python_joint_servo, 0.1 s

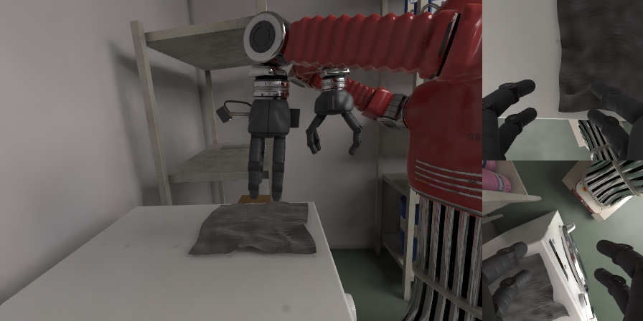R joints 133 31 -98 114 -60 88 123, 413 -81 999, 1 0 -100, -73 68 -1, 76, tips 18 -46 146, 18 46 147, -18 46 147, -18 -46 147. L joints 113 17 -86 62 -84 97 -65, 662 93 990, 10 -4 -99, -37 -93 0, 61, tips 18 39 147, 18 -38 147, -18 -38 147, -18 38 147. Torso joints 296. Camera 790 500 1130, -20 -96 -21, -97 22 -9
right.servo_j([2.320, 0.540, -1.708, 1.991, -1.053, 1.532, 2.150])
right.gripper.move(0.076)
right.move_thumb(0.018, -0.046, 0.146)
right.move_index(0.018, 0.046, 0.147)
right.move_middle(-0.018, 0.046, 0.147)
right.move_ring(-0.018, -0.046, 0.147)
left.servo_j([1.979, 0.292, -1.505, 1.090, -1.473, 1.696, -1.137])
left.gripper.move(0.061)
left.move_thumb(0.018, 0.039, 0.147)
left.move_index(0.018, -0.038, 0.147)
left.move_middle(-0.018, -0.038, 0.147)
left.move_ring(-0.018, 0.038, 0.147)
torso.move(0.296)

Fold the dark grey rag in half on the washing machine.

right.servo_j([2.395, 0.679, -1.735, 2.125, -1.010, 1.535, 2.276])
left.servo_j([1.981, 0.181, -1.503, 1.010, -1.492, 1.658, -1.108])
left.move_index(0.018, -0.039, 0.147)
left.move_middle(-0.018, -0.039, 0.147)
left.move_ring(-0.018, 0.039, 0.147)
torso.move(0.295)
